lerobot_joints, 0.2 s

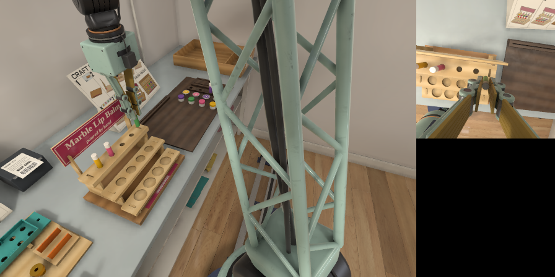R joints -2 17 115 -2 47 -27, 650 13 1025, 1 -2 -100, 49 -87 2, 14. Torso joints 10. Base. Head -38 44. Camera 45 160 1443, 57 -44 -70, -61 -79 0
{"j1.pos": -1.9, "j2.pos": 17.3, "j3.pos": 114.7, "j4.pos": -1.6, "j5.pos": 47.2, "j6.pos": -26.6, "grip.pos": 8, "t1.pos": 9.8, "forward.pos": 0.0, "left.pos": 0.0, "turn_left.pos": 0.0, "pan.pos": -37.9, "tilt.pos": 44.0}

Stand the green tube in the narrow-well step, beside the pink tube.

{"j1.pos": -5.9, "j2.pos": 16.6, "j3.pos": 116.0, "j4.pos": 0.1, "j5.pos": 47.3, "j6.pos": -23.7, "grip.pos": 0, "t1.pos": 9.8, "forward.pos": 0.0, "left.pos": -0.1, "turn_left.pos": 0.0, "pan.pos": -37.8, "tilt.pos": 44.1}
